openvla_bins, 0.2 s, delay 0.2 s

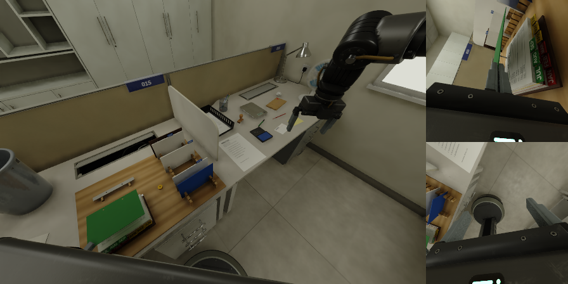R 347 -48 528, 0 69 72, 99 9 -9, 110. L -456 389 528, 36 -63 69, 8 76 65, 1. Base. Camera 776, 0 -69 -72

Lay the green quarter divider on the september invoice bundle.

128 128 128 128 128 128 255 129 132 132 128 128 128 1 128 128 128
